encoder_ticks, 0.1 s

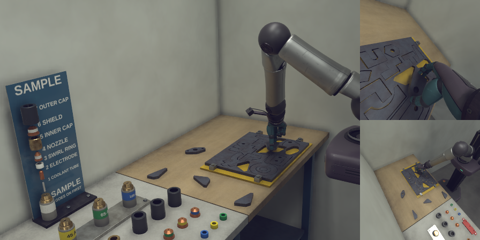R joints -13 56 -40 112 15 0 48, 474 -227 60, 0 1 -100, 35 -94 -1, 66, tips 15 7 125, 24 88 126, 6 88 125, -10 43 56, -22 42 51. Torso joints 788. Base. Camera -159 1220 723, 58 -75 -33, -80 -60 -6
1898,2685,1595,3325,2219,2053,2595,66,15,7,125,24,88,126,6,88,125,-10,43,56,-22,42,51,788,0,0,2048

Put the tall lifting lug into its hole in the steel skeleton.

1881,2763,1515,3247,2295,2194,2687,51,17,41,119,23,71,125,6,71,122,-10,43,56,-22,42,51,788,0,0,2048
